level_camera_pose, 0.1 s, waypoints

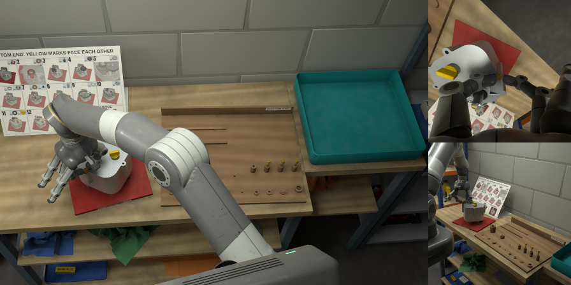R -323 1274 719, 1 100 0, -77 0 -64, 10, tips 0 -18 158, 30 124 157, 0 15 160, -30 121 160. Base. Camera 1441, 4 84 54, 100 -4 0
R419818430501600500423500436010t500500500i500500500m500500500r500500500 B500500500

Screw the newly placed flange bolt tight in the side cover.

R419818430501600500423500436002t500503500i500500501m500496500r500504496
